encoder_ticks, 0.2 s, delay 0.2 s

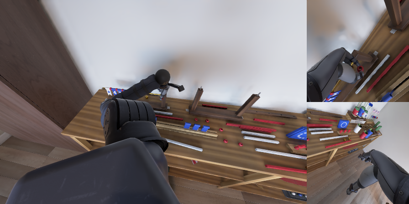R joints 72 48 -49 121 -121 102 -124, 511 -201 1177, 0 0 -100, 100 0 0, 96, tips 15 -12 123, 21 106 124, 4 106 125, -13 107 122, -28 104 102. L joints -28 48 44 131 35 -105 39, 303 525 1020, -21 5 -98, -70 -70 12, 9, tips 15 -30 124, 15 -61 125, 6 -45 63, -10 -43 56, -22 -42 51. Torso joints 775. Base. Head 70 46. Camera 78 76 1488, 24 65 -72, 94 -34 0
2869,2595,1494,3425,668,3213,642,96,15,-12,123,21,106,124,4,106,125,-13,107,122,-28,104,102,1729,2598,2549,3541,2445,858,2491,9,15,-30,124,15,-61,125,6,-45,63,-10,-43,56,-22,-42,51,775,0,0,2048,2845,2570

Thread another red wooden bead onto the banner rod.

2869,2595,1493,3425,667,3214,642,96,15,-12,123,21,106,124,4,106,125,-13,107,122,-28,104,102,1579,2531,2748,3532,2391,858,2310,0,16,-46,119,18,-47,120,6,-45,63,-10,-44,55,-21,-41,51,775,0,0,2048,2843,2570
